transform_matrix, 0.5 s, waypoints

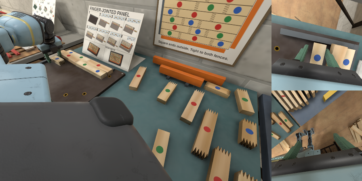R 304 -307 1158, 0 0 -100, 0 -100 0, 110. L 118 895 884, -13 29 -95, 93 36 -1, 57. Base. Head 57 44. Camera 179 68 1245, 39 61 -69, 84 -54 0
right matrix: 1.000 0.000 0.002 0.304 0.000 -1.000 0.001 -0.307 0.002 -0.001 -1.000 1.158; gripper: 0.110
left matrix: -0.340 0.932 -0.127 0.118 0.884 0.362 0.294 0.895 0.320 -0.012 -0.947 0.884; gripper: 0.057
base: 0.000 0.000 0.000
head: 0.998 0.765

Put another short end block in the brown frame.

right matrix: 1.000 0.000 0.001 0.305 0.000 -1.000 0.000 -0.306 0.001 0.000 -1.000 1.158
left matrix: -0.319 0.940 -0.117 0.127 0.893 0.340 0.296 0.882 0.318 -0.010 -0.948 0.931; gripper: 0.058
base: 0.000 0.000 -0.001
